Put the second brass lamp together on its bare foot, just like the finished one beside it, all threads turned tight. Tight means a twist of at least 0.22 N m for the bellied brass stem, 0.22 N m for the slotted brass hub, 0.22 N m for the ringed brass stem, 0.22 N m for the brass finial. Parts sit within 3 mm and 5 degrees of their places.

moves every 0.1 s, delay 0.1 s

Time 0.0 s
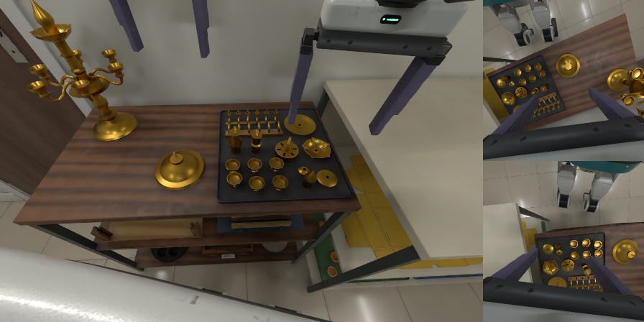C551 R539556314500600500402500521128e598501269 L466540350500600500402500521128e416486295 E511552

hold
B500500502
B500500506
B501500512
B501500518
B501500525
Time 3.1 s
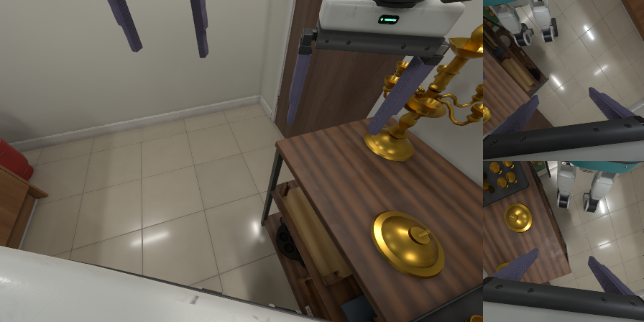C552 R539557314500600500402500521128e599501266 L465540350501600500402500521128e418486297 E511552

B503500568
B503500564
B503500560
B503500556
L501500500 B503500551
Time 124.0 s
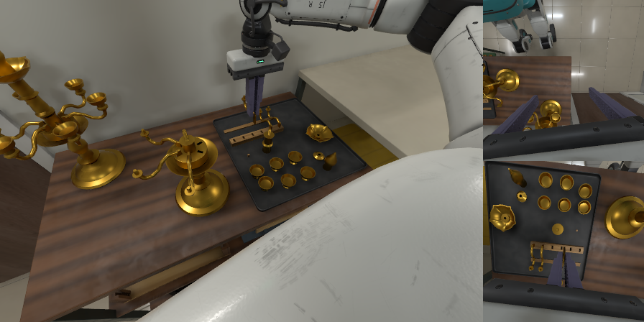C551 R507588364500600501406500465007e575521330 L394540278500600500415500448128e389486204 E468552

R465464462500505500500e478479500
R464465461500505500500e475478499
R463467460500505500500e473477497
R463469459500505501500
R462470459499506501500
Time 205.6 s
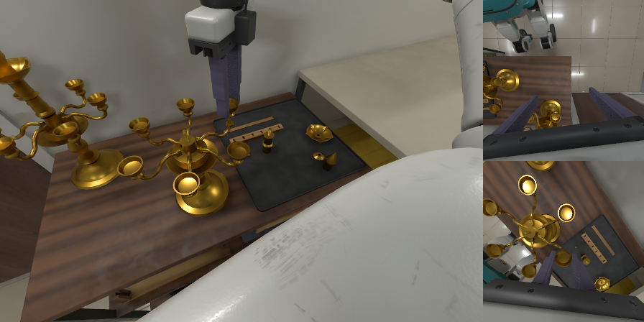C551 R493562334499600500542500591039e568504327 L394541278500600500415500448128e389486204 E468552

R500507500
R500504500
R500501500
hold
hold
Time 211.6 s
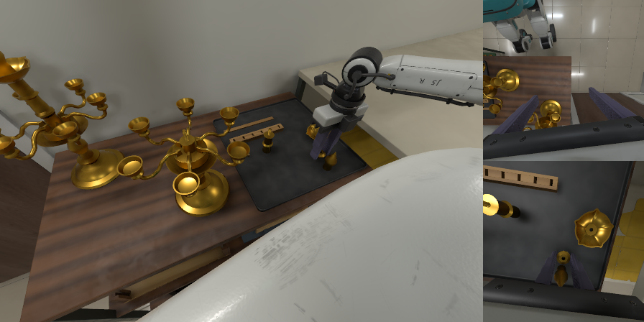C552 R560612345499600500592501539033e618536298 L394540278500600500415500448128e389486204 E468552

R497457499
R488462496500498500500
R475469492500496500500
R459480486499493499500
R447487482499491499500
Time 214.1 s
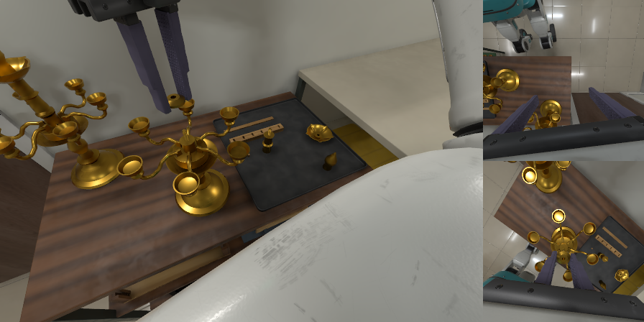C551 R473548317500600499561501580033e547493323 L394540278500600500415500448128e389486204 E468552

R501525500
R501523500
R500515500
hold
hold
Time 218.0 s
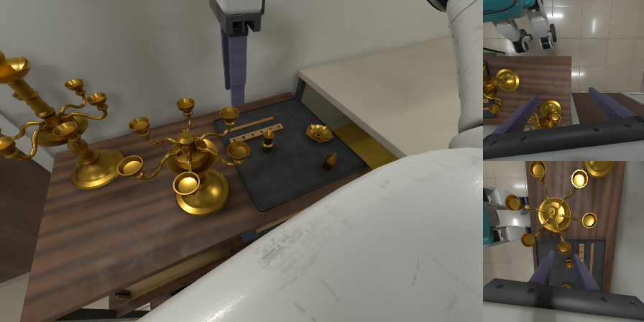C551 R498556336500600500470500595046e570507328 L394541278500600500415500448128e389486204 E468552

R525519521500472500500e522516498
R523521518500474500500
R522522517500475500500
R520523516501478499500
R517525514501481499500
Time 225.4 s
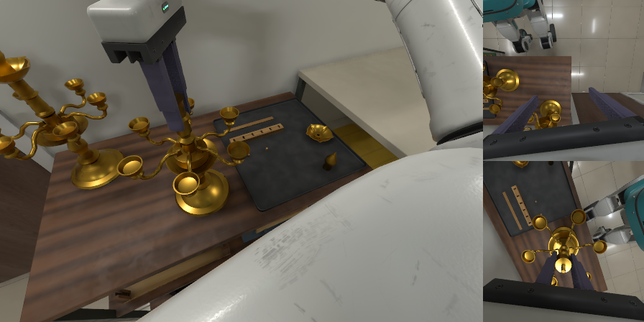C552 R473556317500600500489500401033e545504328 L394540278500600500415500448128e389486204 E468552

R500504500500525500500e503494498
R500500500500547500500e503490496
R500500500500556500500
R500500500500558500500e503488494
R500500500500558500500
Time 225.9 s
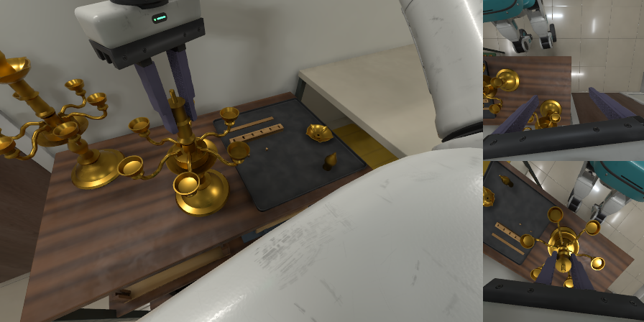C551 R473557317501600500428500431033e546501327 L394541278500600500415500448128e389486204 E468552

R500500500501558500500
R500500501501558500500e502486493
R500500501500558500500
R500500501500559500500e502486491
R500500501501559500500
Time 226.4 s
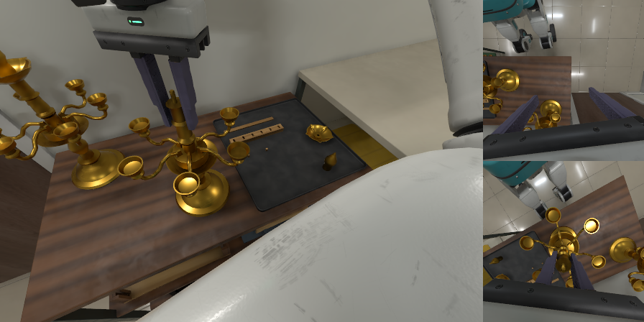C551 R473558317500600500406501533033e547494324 L394541278500600500415500448128e389486204 E468552

R500500501501558500500
R500500501501558500500e501485489
R500500501501558501500
R500500501501558501500e500484487
R500500501501558500500
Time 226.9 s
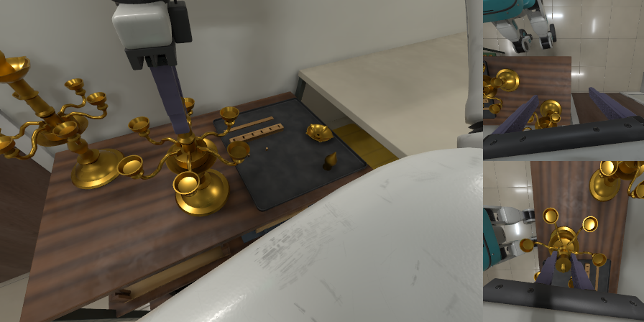C551 R473557317500600499488501599033e548486318 L394540278500600500415500448128e389486204 E468552

R500500501501558500500e497483485
R500500501501558500500
R500500501501559500500
R500500501501559500500
R500500501501558500500e496492490
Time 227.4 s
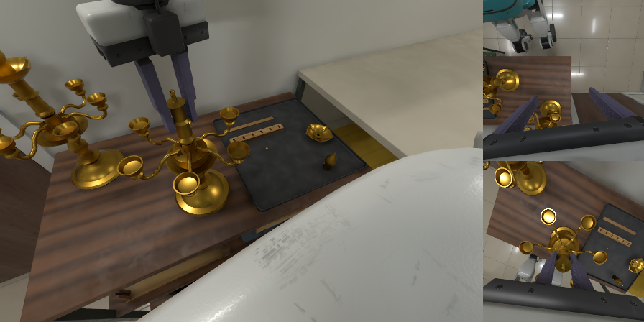C551 R473557317500600500577500564033e547478310 L394540278500600500415500448128e389486204 E468552

R500500501501558500500e498498498
R500500501500558500500e498500500
R500500501500558500500e498500500
R500500501500558500500e499501501
R500500501500558500500e498498497
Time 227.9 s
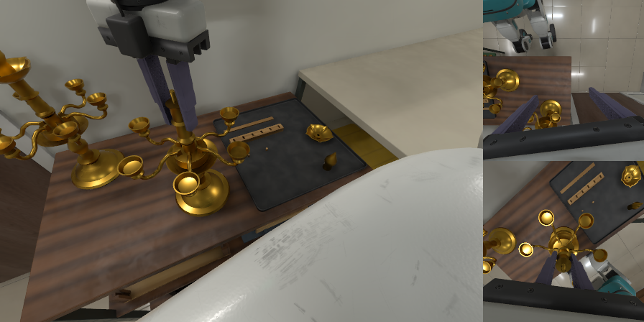C551 R473558317500600500592500460033e546476308 L394540278500600500415500448128e389486204 E468552

R500501501500554500512
R500501501500534500500
R500501501500512500500
hold
R500500499500495500500
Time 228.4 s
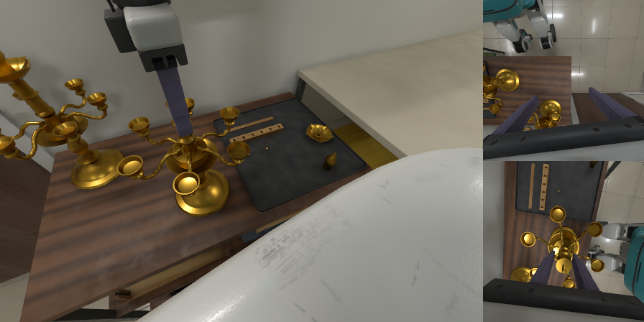C552 R473558317500600500540500408045e545473305 L394540278500600500415500448128e389486204 E468552

R500500499500475499500
R500500500500453499500
R500500501500443500500
R500500500500441500500
R500500499500441500500
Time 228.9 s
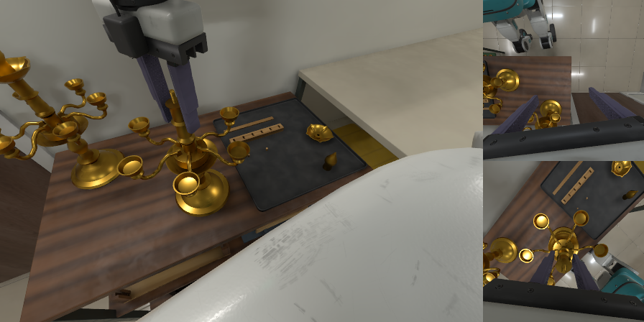C552 R473558317500600500590500456045e546478311 L394540278500600500415500448128e389486204 E468552

R499500500500441500500e502514513
R500500500500441500500
R500500500500442500500
R500500500500442500500
R500500500500441500500e499514510
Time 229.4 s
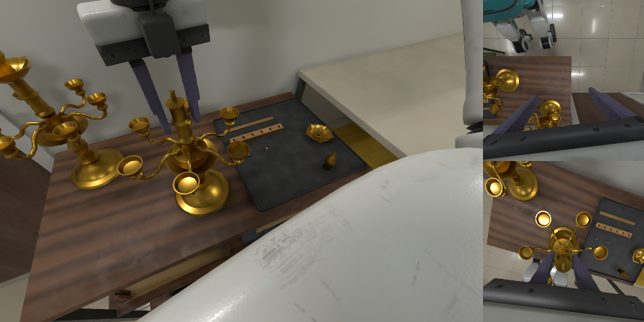C551 R473558317500600501579500562045e548487319 L394540278500600500415500448128e389486204 E468552

R500500500500441500500
R500500500500441499500
R500501500500441499500e498512508
R500500500499441500500
R500500499499441500500
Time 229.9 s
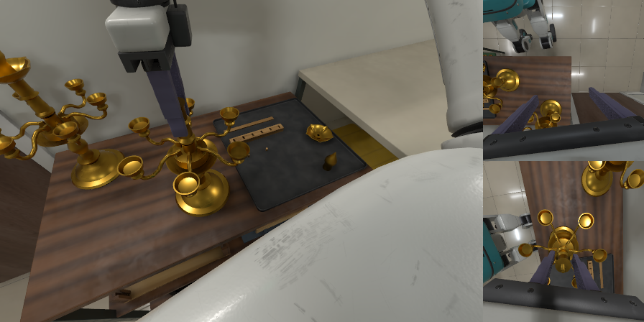C552 R473558317500600500478500598045e547495324 L394541278500600500415500448128e389486204 E468552

R500500500500442500500
R500500500500442500500e497510504
R500500500500441500500
R500500500500441500500
R500500500500441499500
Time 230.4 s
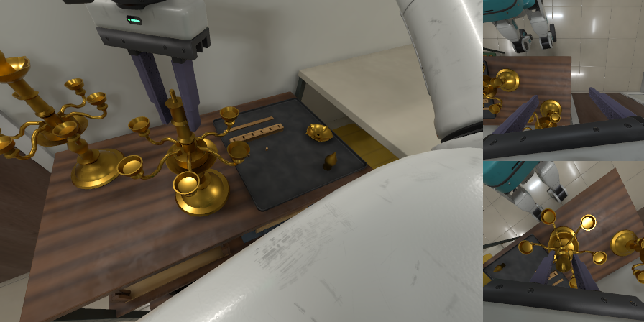C551 R473557317500600500403500523045e546502328 L394540278500600500415500448128e389486204 E468552

R500500500500441500500e496508503
R499500499500441500500
R500500500500441500500
R500501500500441500500
R500501500500441500500e496507502
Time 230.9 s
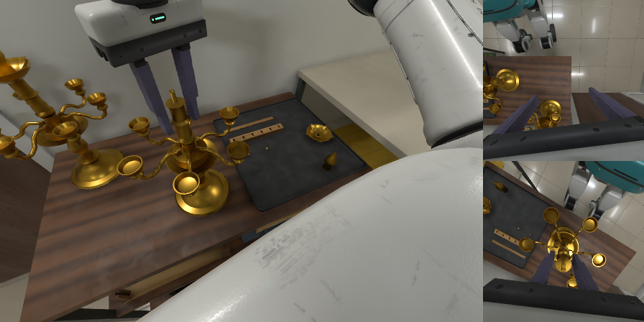C551 R473557317500600499437500422045e544508330 L394540278500600500415500448128e389486204 E468552

R500500500501445500500
R500499500501466500500
hold
hold
hold
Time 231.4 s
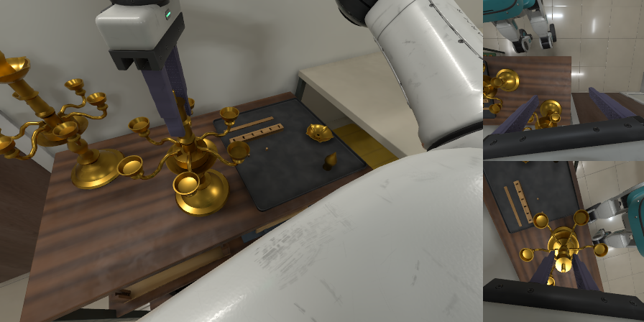C551 R473557317500600500496500400045e543511331 L394540278500600500415500448128e389486204 E468552

R500500500500500500460
R500500500500500500460
R500500500500500500460
hold
R500500500500500500467
hold
R500500500500513500500
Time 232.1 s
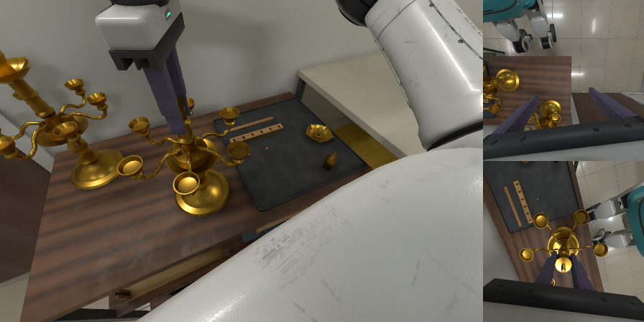C551 R473557317500600500496500400033e543511331 L394540278500600500415500448128e389486204 E468552

R500500500500537500500
R500500500500553500500
R500500500500558500500e504489497
R500500500500559500500
R500500500500559500500
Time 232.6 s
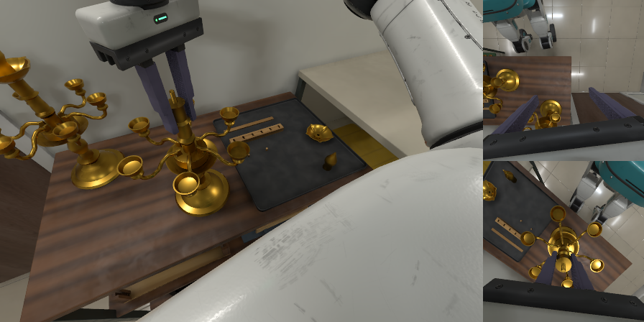C551 R473557317500600500441500419033e544508330 L394540278500600500415500448128e389486204 E468552

R500500500500558500500e504489496
R500500500500558500500
R500500500500559500500
R500500500500559500500e504488495
R500500500500558500500
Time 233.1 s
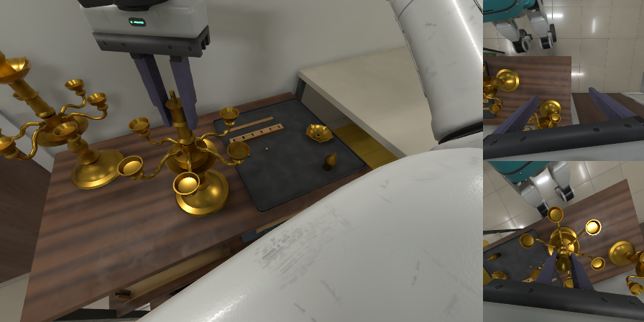C551 R473558317500600500404500528033e546503328 L394541278500600500415500448128e389486204 E468552

R499500500500558500500
R499500500500559500500e503486493
R499500500500559500500
R499500500500558500500
R499500500500558500500
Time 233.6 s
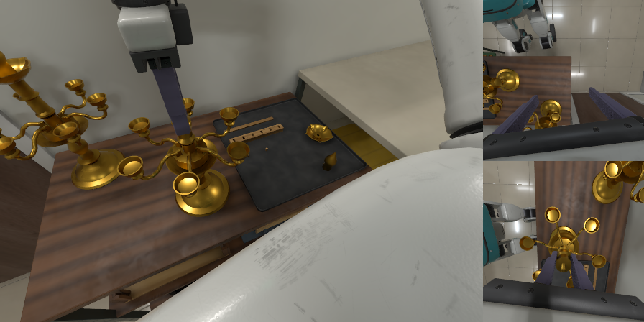C551 R473558317500600500483500599033e547496325 L394541278500600500415500448128e389486204 E468552

R499500501500559500500e501485490
R499500501501559500500
R499500501501558500500
R499500501501558500500e500484488
R499500501501559500500
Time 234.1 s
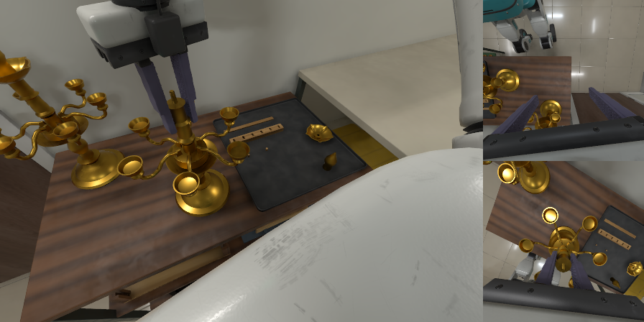C551 R473558317500600500574500568033e548488320 L394540278500600500415500448128e389486204 E468552

R500500501501559500500
R500500501500558500500e497483485
R500500501500558500500
R500500501500559500500
R500500501500559499500
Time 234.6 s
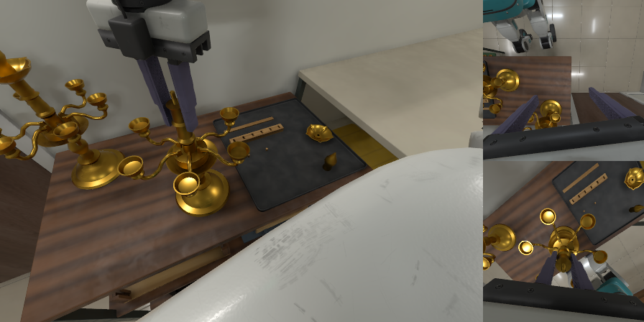C551 R473558317500600500589500454033e547479312 L394541278500600500415500448128e389486204 E468552

R500500501500545499512
R500500501500521499500
hold
R500500501500500500500
hold
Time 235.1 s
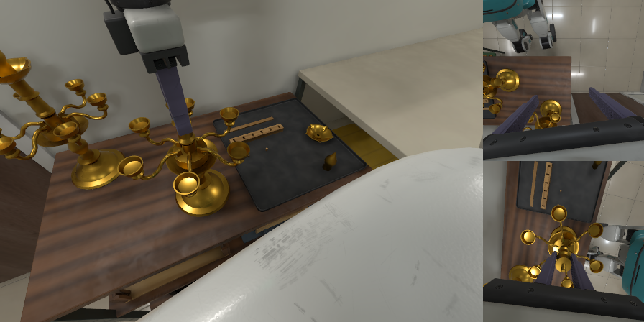C551 R473558317500600500544500410041e545475307 L394541278500600500415500448128e389486204 E468552

hold
R500500499500486499500
R500500500500463499500
R500500500500447500500e504513514
R500500500500442500500
